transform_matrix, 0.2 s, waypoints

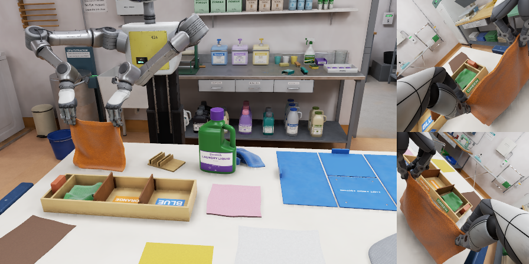R 657 -223 225, 0 -1 -100, 96 29 0, 0, tips 17 42 135, 18 56 136, 6 53 135, -11 51 131. L 659 -19 224, 0 0 -100, -96 29 0, 0, tips 17 -42 135, 22 -56 136, 7 -56 137, -11 -51 131. Base. Camera 1935 547 746, -91 -14 -40, -14 99 -4
right matrix: -0.290 0.957 0.002 0.657 0.957 0.290 -0.005 -0.223 -0.006 0.000 -1.000 0.225; gripper: 0.000; thumb: 0.017 0.042 0.135; index: 0.018 0.056 0.136; middle: 0.006 0.053 0.135; ring: -0.011 0.051 0.131
left matrix: -0.291 -0.957 0.005 0.659 -0.957 0.291 0.002 -0.019 -0.003 -0.004 -1.000 0.224; gripper: 0.000; thumb: 0.017 -0.042 0.135; index: 0.022 -0.056 0.136; middle: 0.007 -0.056 0.137; ring: -0.011 -0.051 0.131
base: 0.000 0.000 0.000

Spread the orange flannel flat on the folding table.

right matrix: -0.290 0.957 0.000 0.622 0.957 0.290 -0.004 -0.223 -0.004 -0.001 -1.000 0.199; thumb: 0.020 0.068 0.125; index: 0.021 0.040 0.130; middle: 0.006 0.048 0.132
left matrix: -0.291 -0.957 0.003 0.623 -0.957 0.291 0.001 -0.018 -0.001 -0.003 -1.000 0.198; thumb: 0.020 -0.068 0.125; index: 0.021 -0.041 0.130; middle: 0.006 -0.046 0.132; ring: -0.011 -0.052 0.131
